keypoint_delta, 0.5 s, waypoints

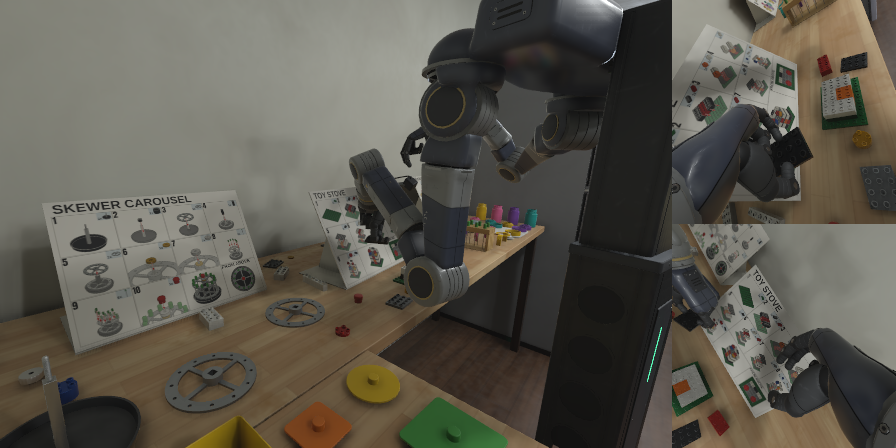R 264 19 1038, 0 100 0, -98 0 18, 38, tips 15 20 125, 24 73 126, 6 73 126, -10 40 66, -22 39 59. L 120 230 856, 1 100 0, -28 0 -96, 20, tips 16 -23 107, 17 -70 107, 7 -45 63, -10 -43 56, -22 -41 51. Base. Camera 373, 1 21 98, 100 -2 0

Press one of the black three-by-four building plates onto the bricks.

R500500500505500499496500501t500500500i500500500m500500500r500501499l501500499 L598555540499499518506499481t500494498i501508497m500500501r500501500l501500501 B500500500
